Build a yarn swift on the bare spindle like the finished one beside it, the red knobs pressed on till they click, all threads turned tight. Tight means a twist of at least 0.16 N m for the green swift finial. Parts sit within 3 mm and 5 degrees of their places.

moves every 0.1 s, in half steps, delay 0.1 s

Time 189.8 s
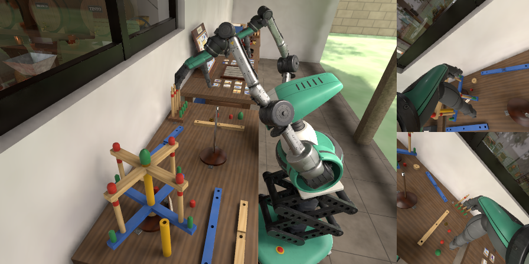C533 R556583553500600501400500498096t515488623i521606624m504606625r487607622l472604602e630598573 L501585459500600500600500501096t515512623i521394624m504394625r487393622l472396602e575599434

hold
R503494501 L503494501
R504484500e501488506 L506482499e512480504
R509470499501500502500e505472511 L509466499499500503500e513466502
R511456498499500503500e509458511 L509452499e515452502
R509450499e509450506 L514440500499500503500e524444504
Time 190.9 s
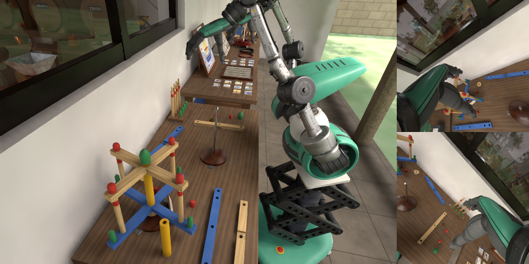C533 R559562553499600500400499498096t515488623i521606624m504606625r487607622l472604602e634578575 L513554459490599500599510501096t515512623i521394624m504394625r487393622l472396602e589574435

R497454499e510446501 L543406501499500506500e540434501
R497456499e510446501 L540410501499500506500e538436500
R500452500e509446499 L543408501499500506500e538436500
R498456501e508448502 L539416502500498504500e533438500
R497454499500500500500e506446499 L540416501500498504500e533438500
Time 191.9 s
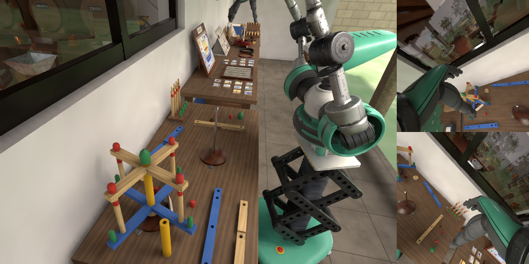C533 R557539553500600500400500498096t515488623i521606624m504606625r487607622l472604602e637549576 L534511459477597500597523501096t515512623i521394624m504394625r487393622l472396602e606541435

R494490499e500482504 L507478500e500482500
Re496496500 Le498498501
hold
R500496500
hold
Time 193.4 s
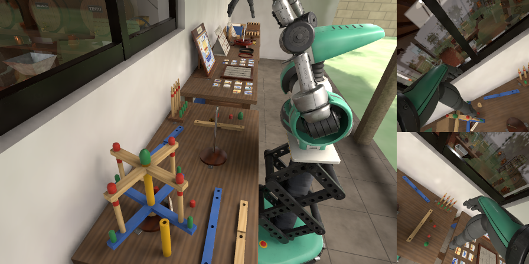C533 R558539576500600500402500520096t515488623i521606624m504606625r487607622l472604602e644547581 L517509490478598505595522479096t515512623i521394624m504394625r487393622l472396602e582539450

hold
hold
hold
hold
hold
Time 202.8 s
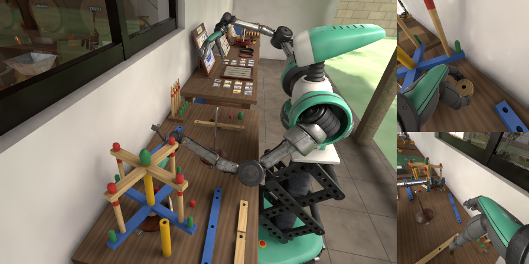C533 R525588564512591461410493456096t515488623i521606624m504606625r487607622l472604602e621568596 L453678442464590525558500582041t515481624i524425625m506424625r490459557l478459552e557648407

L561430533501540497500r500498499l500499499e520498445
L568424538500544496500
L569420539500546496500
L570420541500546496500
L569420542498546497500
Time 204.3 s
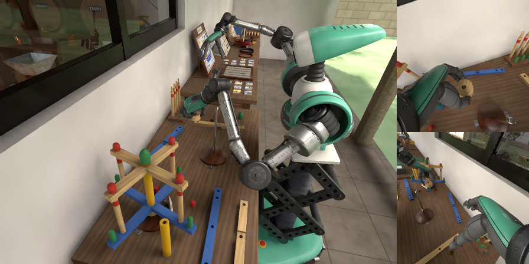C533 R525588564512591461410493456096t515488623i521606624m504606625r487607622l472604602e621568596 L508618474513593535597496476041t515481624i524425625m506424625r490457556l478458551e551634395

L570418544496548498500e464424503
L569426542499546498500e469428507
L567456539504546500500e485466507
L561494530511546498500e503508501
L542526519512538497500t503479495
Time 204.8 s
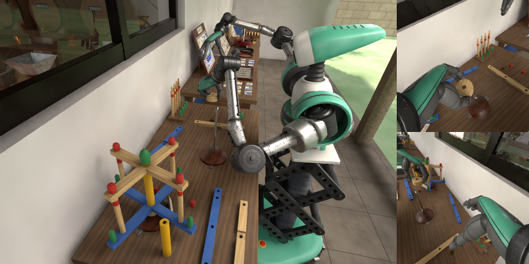C533 R525588564512591461410493456096t515488623i521606624m504606625r487607622l472604602e621568596 L524607483525592529581496442041t515481624i524425625m506424625r490457556l478458551e546622396

L523540507512524497500
L510530501509512499500
hold
hold
L501500502
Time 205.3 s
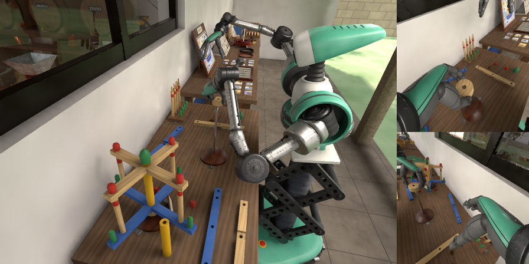C533 R525588564512591461410493456096t515488623i521606624m504606625r487607622l472604602e621568596 L527612483529590532574500433041t516481624i524425625m506424625r490457556l478458551e550628394

hold
hold
hold
L500502500
hold
hold
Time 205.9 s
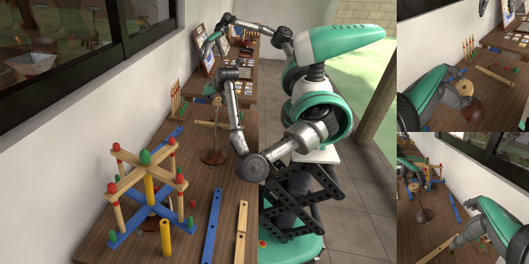C533 R525588564512591461410493456096t515488623i521606624m504606625r487607622l472604602e621568596 L527613484529590532574499433041t516481624i524425625m506424625r490457556l478458551e550629394

hold
L501500497
L500504496
L500508496
L500512496
L499512498
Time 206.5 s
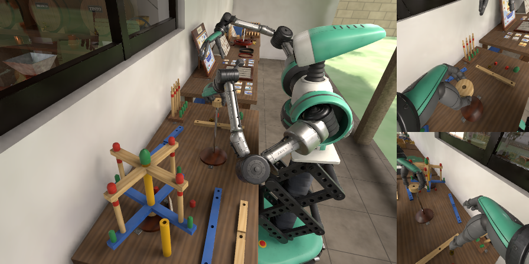C533 R525588564512591461410493456096t515488623i521606624m504606625r487607622l472604602e621568596 L527614483529590532574499433041t516481624i524425625m506424625r490457556l478458551e551630393

L500512500
L500510500
L500508500
L500504500
hold
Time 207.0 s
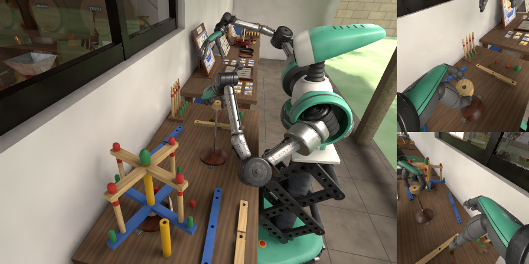C533 R525588564512591461410493456096t515488623i521606624m504606625r487607622l472604602e621568596 L527617483529590532574500433041t516481624i524425625m506424625r490457556l478458551e552631392

hold
L502522499
L502548499
L502570499
L500578500
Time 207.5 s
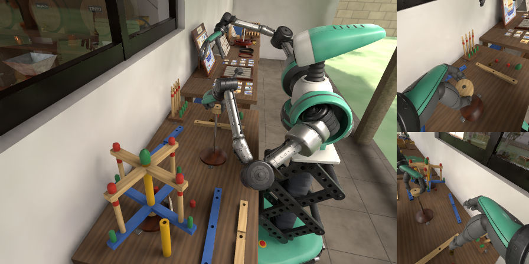C533 R525588564512591461410493456096t515488623i521606624m504606625r487607622l472604602e621568596 L527626483529590532574499433041t516481624i524425625m506424625r490457556l478458551e556635389

L500584500
L502586499t500480495
L502586499
L502584499
L499584498
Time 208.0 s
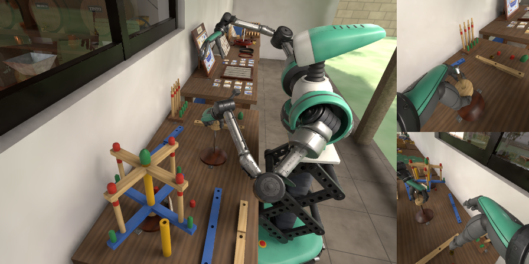C533 R525588564512591461410493456096t515488623i521606624m504606625r487607622l472604602e621568596 L528648483529590532574499433040t516480624i524426625m506424625r490457556l478458551e566643384

L500586500
L502586499
L502584499
L501580497
L501574497
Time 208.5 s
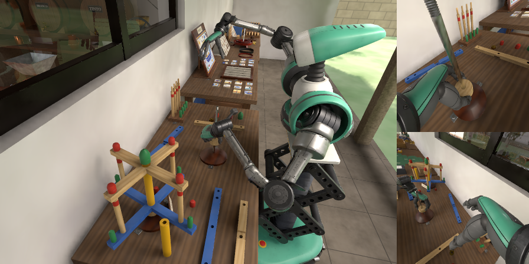C533 R525588564512591461410493456096t515488623i521606624m504606625r487607622l472604602e621568596 L528670483530590532574499433040t516480624i524425625m506424625r490457556l478458551e574648381

L499556498
L500540500
L502528499
L501524497t500485497i499508499m500508498
Lt500495500i500503500m500503500
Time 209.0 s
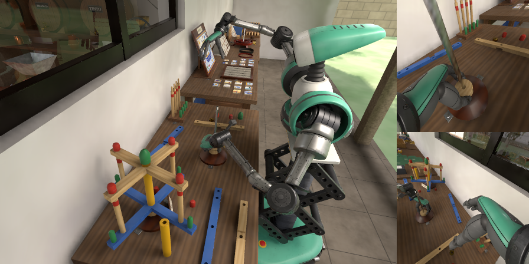C533 R525588564512591461410493456096t515488623i521606624m504606625r487607622l472604602e621568596 L528681483529590532574500433040t516480624i524425625m506424625r490457556l478458551e578651381

Lt500501500i500499500m500499500
L502500499t500501500
Lt500502500i500498500m500499500
L500500500t500502500i500498500m500498500
Lt500504500i500497500m500497500
L500498500m500496500
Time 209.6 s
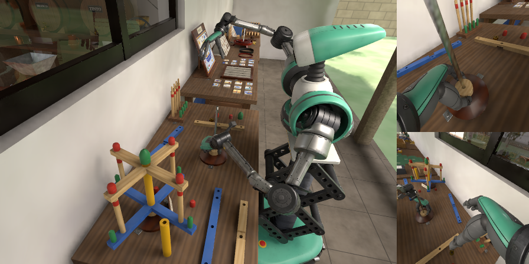C533 R525588564512591461410493456096t515488623i521606624m504606625r487607622l472604602e621568596 L528682483529590532574499433047t516483624i525421626m506420625r490457556l478458551e578651381

Lt500503500
Lt499502500i499499500m500501500r500500503l500500503
L499494498t499503500i499498500m499500500r500501504l501502505
L492474491t499509500i499492500m500494500r500502507l501503506
L485450483502498499500r500501504l500501503
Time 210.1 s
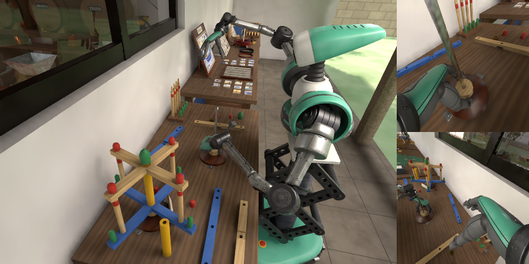C533 R525588564512591461410493456096t515488623i521606624m504606625r487607622l472604602e621568596 L528681482529590532574499433053t515487624i524419625m506418625r490458559l478459554e577650380

L483422473498490489500r500500503l500500502
L486404466496482482500r500500502l500500502
L492392468494486483500r500500502
L496388474495496489500
L500386486500514500500r500501501l501500501
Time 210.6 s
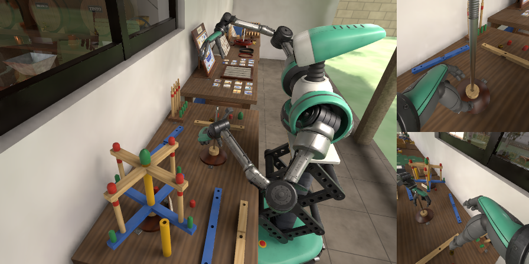C533 R525588564512591461410493456096t515488623i521606624m504606625r487607622l472604602e621568596 L524655475536588532579489440068t515495624i524412625m506412625r490459564l478460558e570642379

L501394497504524510500r500501501
L503428520505516516500
L503464538505504516500r500501501l500501501
L503490531504498510500
L501496513r500500501
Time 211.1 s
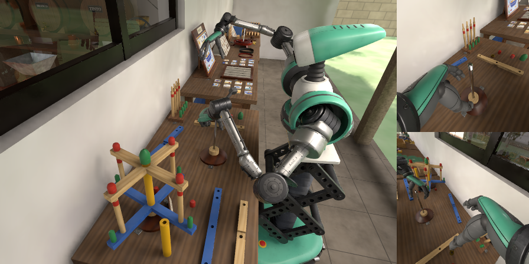C533 R525588564512591461410493456096t515488623i521606624m504606625r487607622l472604602e621568596 L525639479530590532574499432068t515495624i524412625m506412625r490460566l479461560e563639383

hold
hold
hold
Lt500502500i500497500m500499500r500500501
Lt500507501i499491501m499494501r500502512l501501504
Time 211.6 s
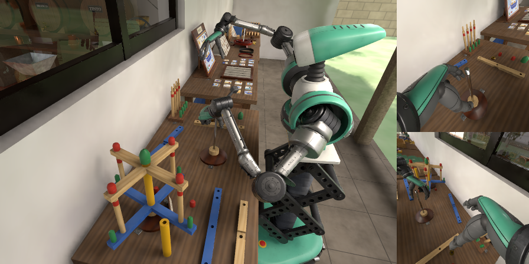C533 R525588564512591461410493456096t515488623i521606624m504606625r487607622l472604602e621568596 L525639479530590532574500433068t515495624i524412626m506412625r490460566l478461560e563639383

L500500500t500513500i498487500m499488501r498491538l501499525
Lt500515499i498489499m498484500r497461553l497476546
Lt500511498i498491498m498487499r496435542l492442540
Lr498449519l492437518
Lr501474502l497460499
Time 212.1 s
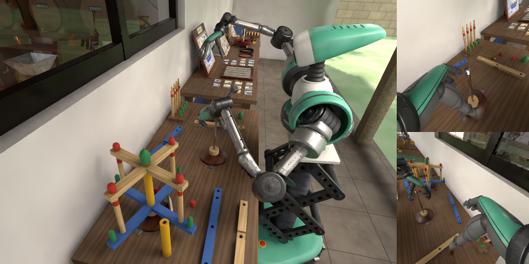C533 R525588564512591461410493456096t515488623i521606624m504606625r487607622l472604602e621568596 L525639480530590532574500433096t515512623i521394624m504394625r486403623l472405607e563639383

Lr501487498l500483493
L496502500t500498501i500502501m500502500r501493498l500495497
L480512505499498503500t500494502i500503501
L460524511496494505500t500498501i500502501r500501499
L435536517493490504500t500496501i500504501m500505500r500504500l500502501
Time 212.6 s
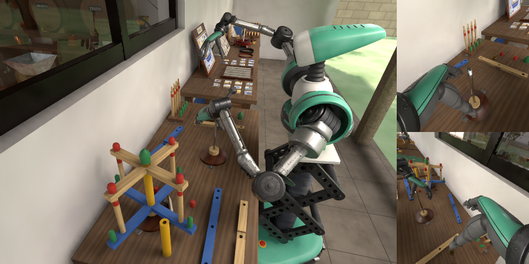C533 R525588564512591461410493456096t515488623i521606624m504606625r487607622l472604602e621568596 L520642481527591531575500434096t515509624i521396625m504395625r488396621l472397603e562640385

L418546520492490505500t500495501i500504501m500502500r500506500l500505503
L411550523493490507500t500497500i500501500r500503500l500500501
L409552524491488508500t500494500i500502499m500505500r500506500l500502501
L408552522491486508500t500492500i500504499m500511500r500506500l501506503
L408552522491488508500t500492499m500512500r500508500
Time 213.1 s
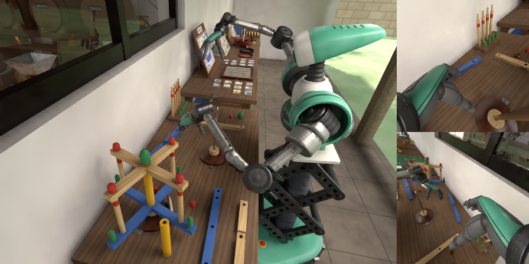C533 R525588564512591461410493456096t515488623i521606624m504606625r487607622l472604602e621568596 L498655486520594526581499442082t515501626i520406627m504403625r488404621l472403606e555641397

L408552522491488508500t500493499m500505500r500506500l500505502
L407552525491488508500t500498500i501505499m500505500r500506500l500505502
L407552525491488508500t500496500i500508499m500505500r500506500
L409552524491488508500t500493500i500509499m500508500r500506500l500506501
L411552523491486508500t500497500i500499500m500501500
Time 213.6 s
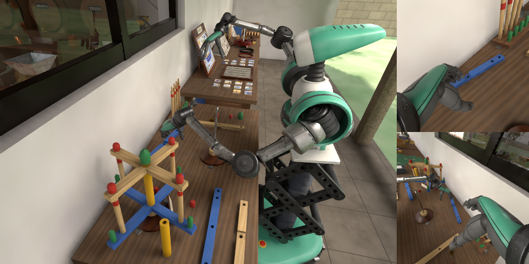C533 R525588564512591461410493456096t515488623i521606624m504606625r487607622l472604602e621568596 L471670492512597519587499451061t515491625i521416625m504415625r488415621l473413609e548639413

L415548522493488507500t500494500i500501500m500503500r500505500l500506500
L429538518494490506500t500499500i500503500m500502500r500502500l500501500
L449528513494492506500t500497500i500504500m500505500r500505500l500505500
L473514505t500496500i500505500m500505500r500505500l500504500
L489502502i500505500m500505500
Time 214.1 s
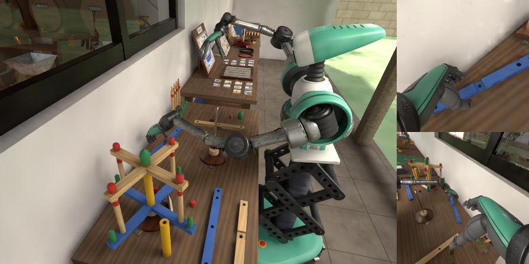C533 R525588564512591461410493456096t515488623i521606624m504606625r487607622l472604602e621568596 L457678496508599515590499456055t515488625i521418625m504419625r488420621l473419609e544633429

Lt500496500m500504500
Lt500496500m500502500
Lt501488498i500506499m500504499
Lt500498500i500502500m500501500
L500512500t500502500i500499500
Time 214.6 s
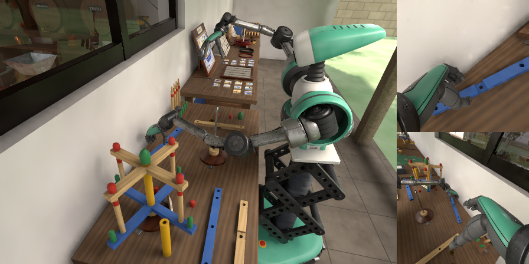C533 R525588564512591461410493456096t515488623i521606624m504606625r487607622l472604602e621568596 L457678496507599515590500457040t515479624i521425625m504424625r488422621l473420609e544633429

L501536502
L502552503t500499500i500501500r500504500l500504500
L501552502t501490499i500506500m500502500
L500538500t500498500i500502500r500501500l500501500
Lt500495500i500502500m500502500r500501500l500501500
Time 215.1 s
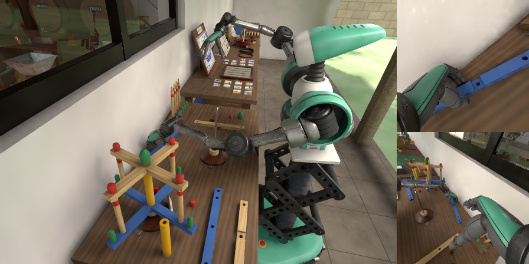C533 R525588564512591461410493456096t515488623i521606624m504606625r487607622l472604602e621568596 L457689496508599515590500457036t516477624i521427625m504425625r488426621l473423609e546635432

Lt499503500m500502500l500501500
hold
Lt500497500i500505500m500505500r500505500l500504500
L500500500t500496500m500510500r500510500l500510500
Li500505500m500505500r500504500l500505500
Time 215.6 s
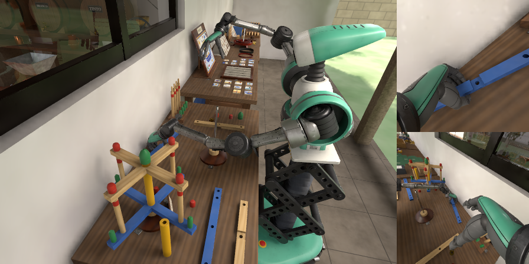C533 R525588564512591461410493456096t515488623i521606624m504606625r487607622l472604602e621568596 L457689496507599515590500457031t515476624i521430625m504430625r488430621l472428609e546635432

Lt500497500i500505500m500505500r500505500l500505500
Lt500501500i500505500m500499500r500499500l500503500
Lt500495499i500502499m500503499r500501500l500505500
Lt501482496i500507498m500505498r500502499
Lt503471490i500512496m500508497r500503499
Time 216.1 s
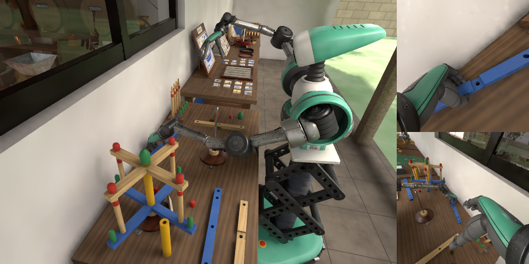C533 R525588564512591461410493456096t515488623i521606624m504606625r487607622l472604602e621568596 L457689496507599515590500457026t515474624i521434625m504434625r488433621l472434609e546635432

L500490500t503470489i500514496m500508497r500503499l501503499
L500474500t503470489i499516495m500510497
L500458500r500503499
L500452500t501472489i499518494l500501500
L500462500r500502500
